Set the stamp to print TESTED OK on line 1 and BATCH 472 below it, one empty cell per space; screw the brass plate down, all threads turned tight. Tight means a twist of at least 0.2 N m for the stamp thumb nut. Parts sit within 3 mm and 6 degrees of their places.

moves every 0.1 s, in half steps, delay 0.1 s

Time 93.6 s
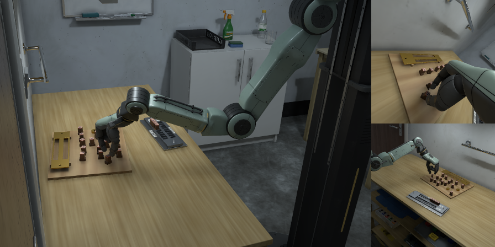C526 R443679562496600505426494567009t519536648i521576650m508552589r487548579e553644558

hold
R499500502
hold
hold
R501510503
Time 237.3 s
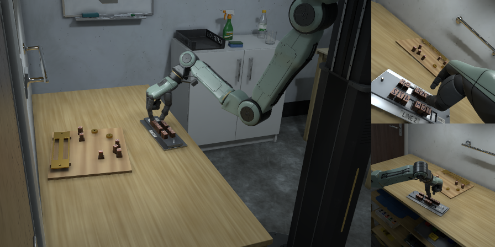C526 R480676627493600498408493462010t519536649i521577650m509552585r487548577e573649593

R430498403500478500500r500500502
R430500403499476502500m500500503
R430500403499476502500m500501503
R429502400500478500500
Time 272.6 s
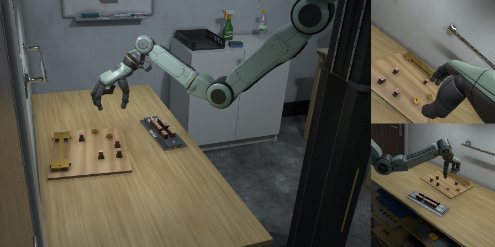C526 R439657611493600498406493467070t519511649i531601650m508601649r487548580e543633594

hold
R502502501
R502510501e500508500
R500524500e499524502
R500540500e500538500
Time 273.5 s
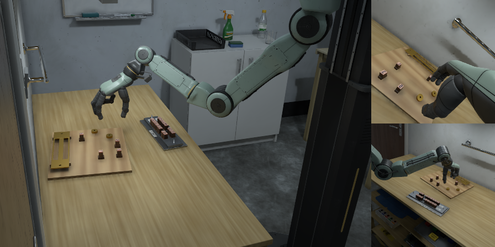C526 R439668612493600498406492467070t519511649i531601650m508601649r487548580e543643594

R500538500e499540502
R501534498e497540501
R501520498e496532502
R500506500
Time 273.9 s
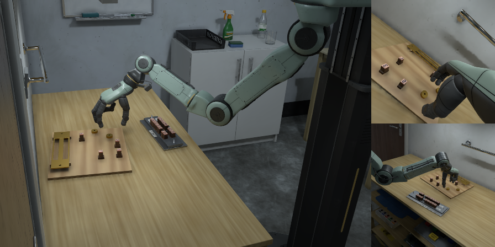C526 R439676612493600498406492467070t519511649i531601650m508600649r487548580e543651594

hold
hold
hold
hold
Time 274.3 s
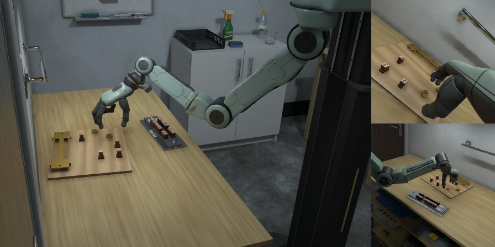C526 R439677612492600498406492467070t519511649i531601650m508600649r487548580e543653595

R486502488
R469502475499502497500
R449502461
R435502450501504498500
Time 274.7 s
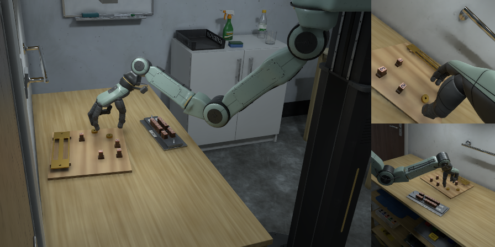C526 R434677608494600497406493468070t519511649i531600650m508600649r487548580e541652594

R424504440501506498500
R418506436501506498500
R416506435501506498500
R418506436501506498500
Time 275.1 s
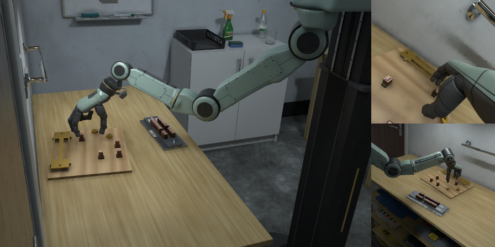C526 R417679595496600498404496471070t519511649i531600650m508600649r487548580e530643588

R428506445503506499500
R442506454502504501500
R447506460502504501500
R454512467
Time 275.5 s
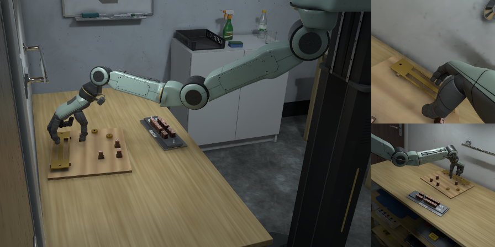C526 R403680583498600499403498475070t519511649i531600650m508600649r487548580e518630583

R464516474500502500500
R479516484
R492508494
hold
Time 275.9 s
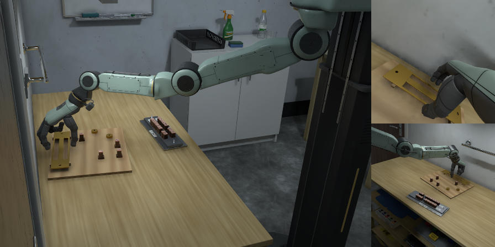C526 R396683578499600499403499476070t519511649i531600650m508600649r487548580e510616580

hold
hold
hold
hold
R502510501
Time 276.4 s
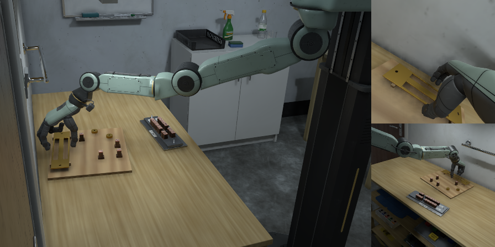C526 R396683579499600499403498476070t519511649i531600650m508600649r487548580e510617580

R502518501
R501516503
R499510502502502501500
hold
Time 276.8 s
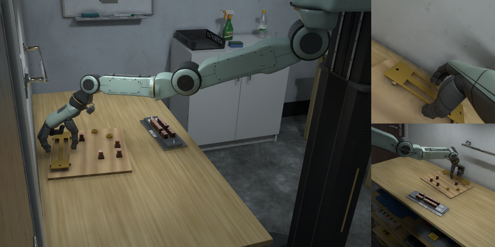C526 R397686579499600499403498476070t519511649i531600650m508600649r487548580e510616580

R502502497500500500500
hold
R500500500
hold
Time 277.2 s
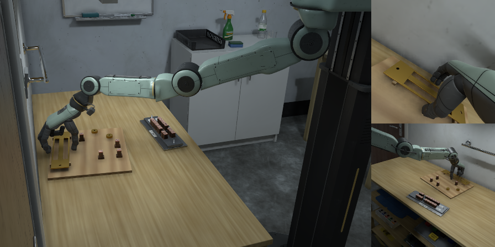C526 R397687579498600500403498476070t519511649i531600650m508600649r487548580e510617580

hold
Rt500502500i500498500m500499500
Rt500505500i500494500m500495500
hold
Rt500505500i500495500m500495500
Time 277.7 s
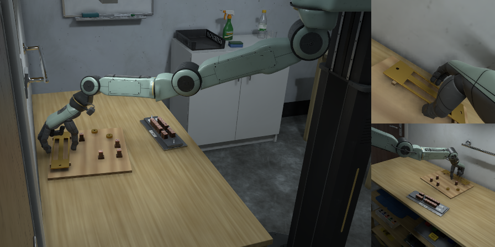C526 R397687579498600500403498476067t519513649i531598650m508599650r487548580e510616580

Rt500504500i500495500m500495500
Rt500504500m500495500
Rt500499500i500501500m501500500
Rt500505500i500499500m500499500r500500499
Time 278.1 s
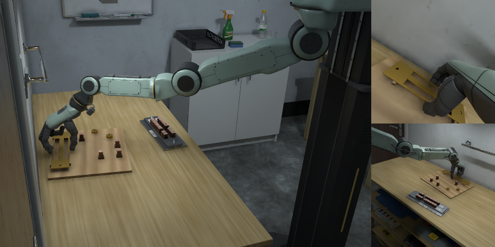C526 R397687579498600500403498476057t519517649i531593650m508593650r487548580e510616580

Rt501512499i500496500m500497499r500500497
Rt501516498i499492500m500493499r500500496
R500498500i499493499
R500488500t501516498i499491499m500491499r500500496
R500474500
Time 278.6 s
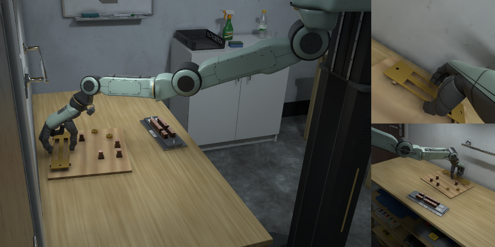C526 R397687579498600500403498476055t520519649i530593650m508593650r487548576e510617580

R508456506r500500497
R519448510500498500500r500501497
R534456518500496500500
R548472525r500501497
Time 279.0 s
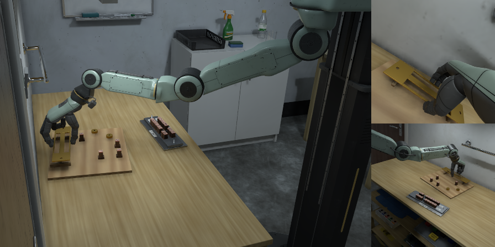C526 R399679580498600500403498476055t520519649i530593650m508593650r487548572e513623580

R559488530498496499500
R564492533498496499500m499492498r500501497
R565494536500496500500
R555498529501496498500
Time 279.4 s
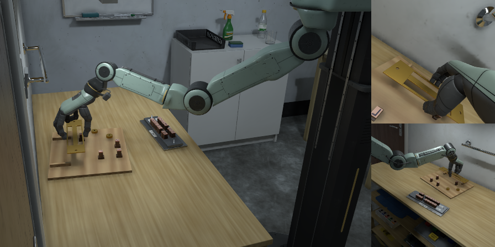C526 R410675586497600499404497473055t520519649i530592650m508593650r487550569e523636583

R537498520r500502499
R519498510
hold
hold
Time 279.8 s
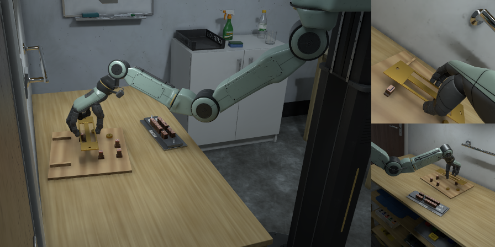C526 R419675591497600500404497472055t520519649i530592650m508593650r487552567e528643585

hold
hold
R502492501e499492502
R502478501e501480503
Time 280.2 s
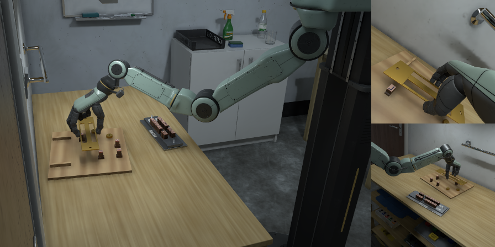C526 R419675591498600500404498472055t520519649i530592650m508593650r487552567e528643585

R500462500e499466502
R501450498e497458501
R501446498e497456501
R500454500e499458502
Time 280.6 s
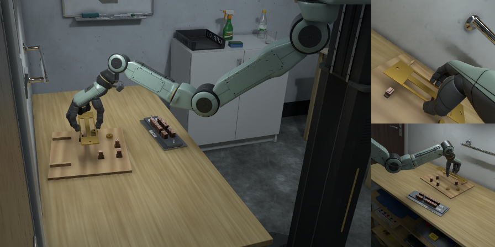C526 R419668591498600500404498472055t520519649i530592650m508593650r487552567e528636585

R500458500e499460502
R502460501e500460500
R503460499e502460501
R501470498e503464499
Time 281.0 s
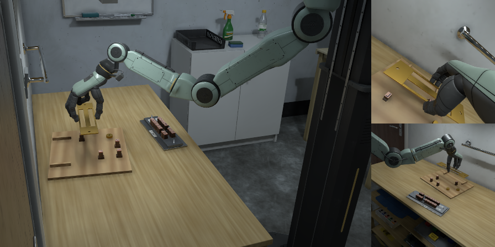C526 R419659591498600500404498472055t520519649i530592650m508593650r487552567e528627585

hold
R500498500
hold
Rt500516498
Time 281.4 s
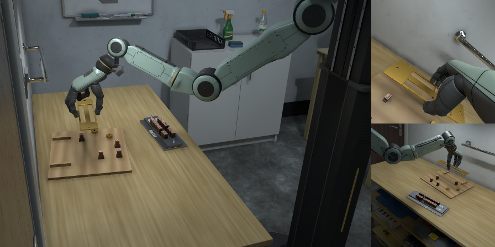C526 R419656591498600500404498472055t520519649i530592650m508593650r487552567e528623585

hold
R504496501
R513498506499498502500
R527504513
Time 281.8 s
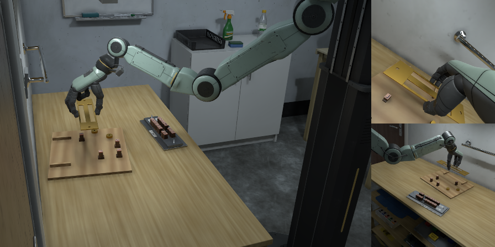C526 R420655591498600500404498472055t519519649i530592650m508593650r487552567e528623585

R544508524499498502500
R562514534498498503500
R574520540498496506500
R584524544498494506500
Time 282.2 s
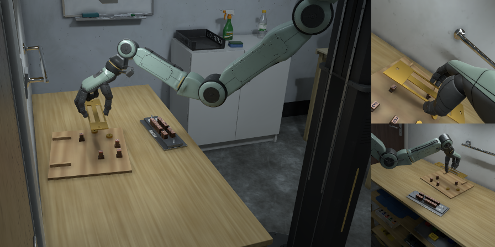C526 R428658596496600499405496470055t519519649i530592650m508593650r487552567e536630587

R586526545498494503500
R586526545498494503500
R586526545498494503500
R584526546497494505500
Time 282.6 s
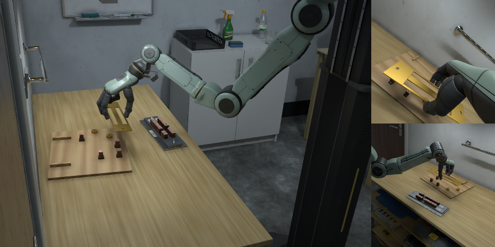C526 R447664606491600497406491466055t519519649i530592650m508593650r487552567e552641590

R584528546497494505500
R586528548498494503500
R586528545498494503500
R586526545498494503500
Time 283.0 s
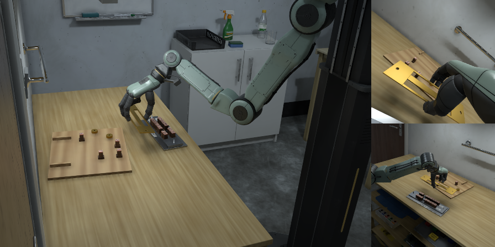C526 R465670616487599495408486462055t519519649i530592650m508593650r487552567e566647591

R584526546498494503500
R578526542498494503500
R558526531498496503500
R537524520
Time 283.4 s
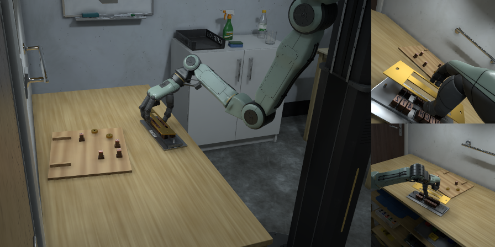C526 R483676625483598492411481459055t519518649i530592650m508592650r487552567e578651591

R518516509
R505508503
hold
hold
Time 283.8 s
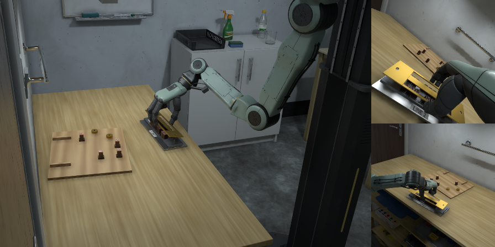C526 R488680628482598492411480458055t519518649i530592650m508592650r487552567e581652590

hold
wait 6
R501500498
R501504498
R498504499
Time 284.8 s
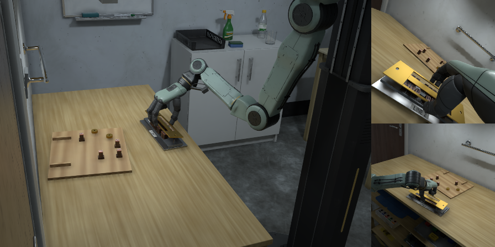C526 R488681628483598492411481458055t519518649i530592650m508592650r487552567e580652590

R497502498
R497500498
R498500499
R500502500501500503500
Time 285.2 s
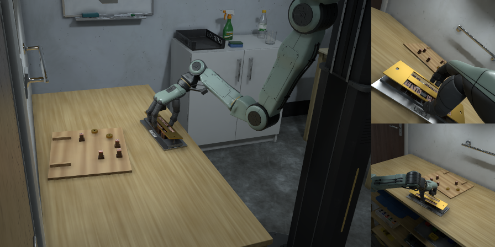C526 R487682628483598492411481458055t519518649i530592650m508592650r487552567e580652590

R502500501
R506500502
R503502502
R500502500
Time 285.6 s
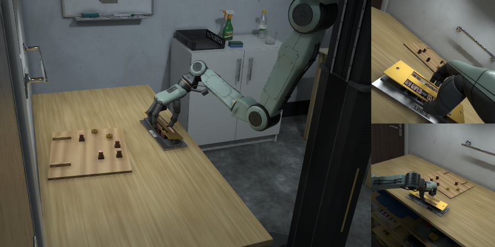C526 R488682628482598492411480458055t519518649i530592650m508592650r487552567e581652590

R497500498501500498500
R495498497503500492500
R493496496508500481500
R492496497512500474500
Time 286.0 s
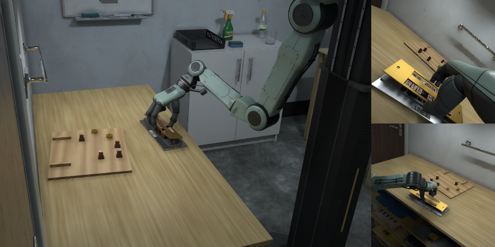C526 R487683628486599493411485458055t519518649i530592650m507592650r487552567e580652590

R497496498509500482500
R501498498506500492500
R502498501
R502498501
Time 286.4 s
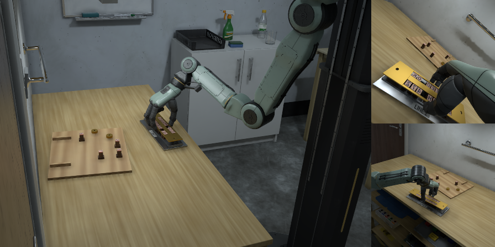C526 R487683628498600500410498457055t519518649i530592650m507592650r487552567e576651591

R502500501
hold
R500500500
R498500499
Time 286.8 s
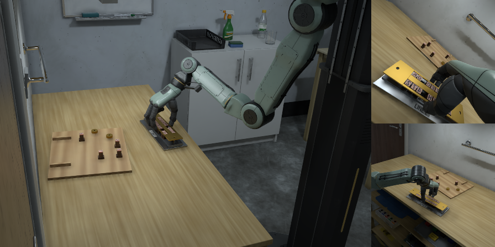C526 R487683628498600499410498457055t519518649i530592650m507592650r487552567e576651591

R498502499
R500502500
R502504501
R502506501
